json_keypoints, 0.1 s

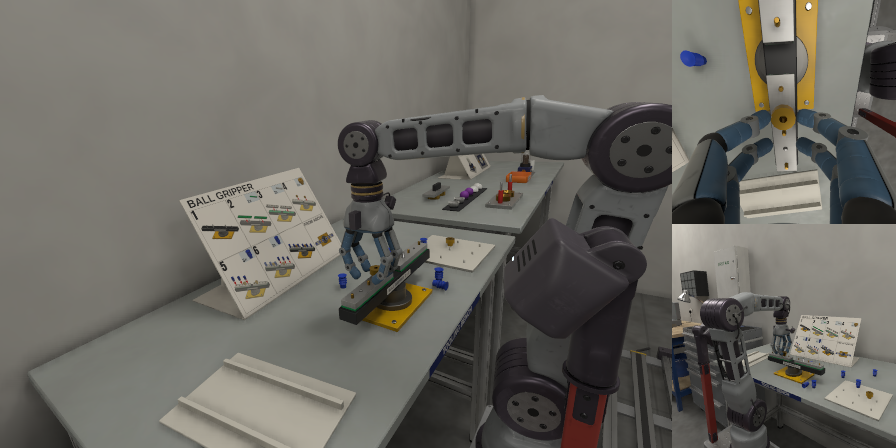R 600 54 116, 0 0 -100, -100 2 0, 28, tips 19 -22 146, 18 22 147, -18 22 146, -18 -22 146. Base. Camera 254 590 424, 59 -75 -30, -80 -60 -8
{"arm": {"points": [599.5, 53.6, 236.3, 623.4, 53.6, 116.3, 575.7, 54.7, 116.3], "thumb": [18.6, -21.8, 146.3], "index": [18.4, 21.9, 146.7], "middle": [-18.4, 21.8, 146.1], "ring": [-18.4, -21.7, 146.1]}, "base": [0.0, 0.0, 0.000]}

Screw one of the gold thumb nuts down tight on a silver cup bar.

{"arm": {"points": [604.3, 53.1, 235.8, 623.7, 48.3, 115.8, 585.3, 59.0, 115.8], "thumb": [18.7, -17.8, 146.3], "index": [18.4, 16.9, 146.7], "middle": [-18.4, 18.6, 146.1], "ring": [-18.4, -18.5, 146.1]}, "base": [0.0, -0.2, 0.000]}
